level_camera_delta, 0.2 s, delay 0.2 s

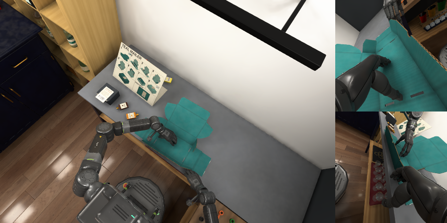R 251 1349 92, -4 100 9, -43 -9 90, 73, tips 15 3 124, 21 90 125, 4 91 125, -12 91 122, -28 93 108. L 104 1359 364, 2 100 0, -88 2 47, 96, tips 15 12 123, 21 -106 124, 4 -106 125, -13 -107 122, -28 -103 103. Base. Camera 1374, 8 91 40, 100 -8 0

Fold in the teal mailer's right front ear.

R521479551497525499501t500500500i500500500m500500500r500500500l500500500 L498507498500501503500t501499501i500500500m502501502r500500500l500499499 B500500500
